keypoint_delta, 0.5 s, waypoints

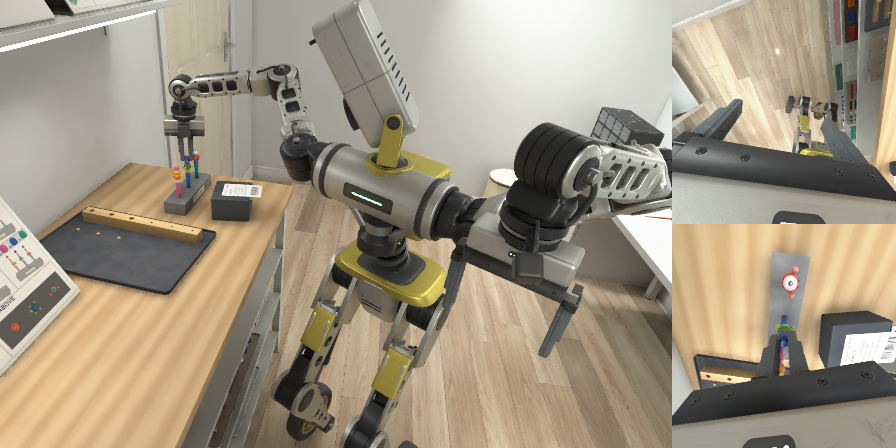R -394 597 1308, 0 100 0, 98 0 22, 12. L 231 368 418, 0 100 0, -81 0 58, 110. Base. Camera 742, 5 52 85, 99 -10 0

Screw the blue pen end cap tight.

R500500499487499497514499503 L500500500 B500500500
